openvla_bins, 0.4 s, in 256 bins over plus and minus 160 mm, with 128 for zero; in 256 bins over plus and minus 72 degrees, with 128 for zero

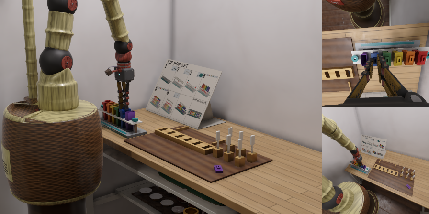R -167 -10 2342, 1 96 28, -59 -22 78, 11. Base. Camera 767, 0 -96 -28

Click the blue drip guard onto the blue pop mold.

128 128 128 128 128 128 51 128 128 128
